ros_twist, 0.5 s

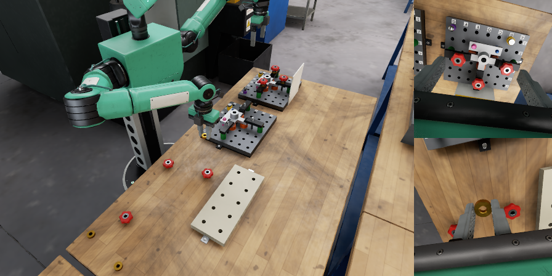R 532 -120 131, 0 -1 -100, 99 14 0, 25. L 386 453 285, 0 0 -100, -18 98 0, 110. Base. Camera 1070 -683 824, -50 54 -67, 75 66 -4

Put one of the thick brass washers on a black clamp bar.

right_twist: {linear: {x: -0.007, y: 0.236, z: -0.002}, angular: {x: 0.00, y: 0.00, z: 0.00}}
right_gripper: {position: 0.000}
left_twist: {linear: {x: 0.000, y: 0.000, z: 0.000}, angular: {x: 0.00, y: 0.00, z: 0.00}}
left_gripper: {position: 0.110}
cmd_vel: {linear: {x: 0.000, y: 0.000}, angular: {z: 0.000}}
